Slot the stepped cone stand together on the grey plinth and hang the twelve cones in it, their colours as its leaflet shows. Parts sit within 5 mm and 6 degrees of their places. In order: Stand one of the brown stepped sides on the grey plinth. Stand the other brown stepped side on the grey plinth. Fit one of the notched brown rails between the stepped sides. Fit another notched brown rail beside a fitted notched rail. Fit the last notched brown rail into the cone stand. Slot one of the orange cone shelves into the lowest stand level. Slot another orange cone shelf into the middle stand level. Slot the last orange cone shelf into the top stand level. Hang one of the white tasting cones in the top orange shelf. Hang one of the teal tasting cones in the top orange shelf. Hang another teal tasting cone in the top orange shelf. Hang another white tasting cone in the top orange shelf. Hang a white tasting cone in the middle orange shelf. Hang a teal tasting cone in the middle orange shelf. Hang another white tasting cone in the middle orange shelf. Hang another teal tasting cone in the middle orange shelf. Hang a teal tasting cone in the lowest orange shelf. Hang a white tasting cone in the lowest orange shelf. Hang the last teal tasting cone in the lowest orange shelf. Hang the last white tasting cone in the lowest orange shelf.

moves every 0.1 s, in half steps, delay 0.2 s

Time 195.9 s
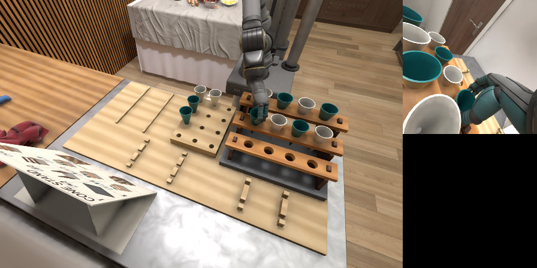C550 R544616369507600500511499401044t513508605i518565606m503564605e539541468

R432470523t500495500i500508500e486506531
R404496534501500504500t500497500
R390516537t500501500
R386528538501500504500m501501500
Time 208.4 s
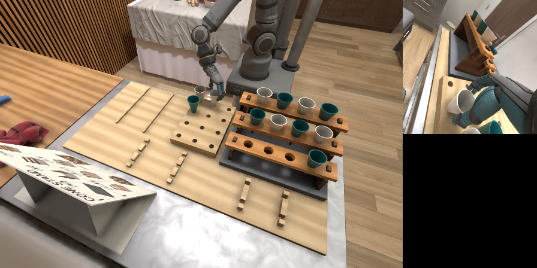C550 R513633417500600500547500412057t513504605i518574605m503574606e553538465

Rt500504500i500495500m500495500
R500500500t500504500i500495500m500495500
R500496500i500495500m500494500
R500474500t500504500i500495500m500494500
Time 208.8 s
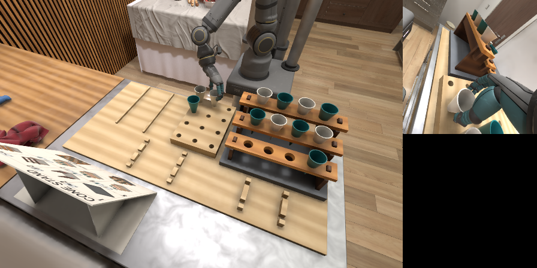C550 R513634417500600500547500412047t513508605i518568605m504568606e552538465

R499444498t500499500i499500500m500494500
R500410496t500501500i500499500m500499500
R504386492t500506499i500497499m500499499
R511374483t500512499i500493499m500498499
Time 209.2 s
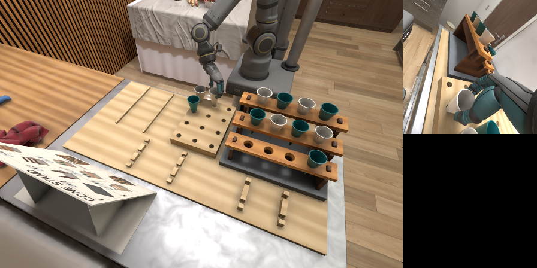C550 R513628417500600500547500412043t513508605i517565605m503563606e558537466

R521372471t500512499e560502505
R534380453t500512499i500492499m500495499e550504503
R545392438e540504500
R557408423t501511499
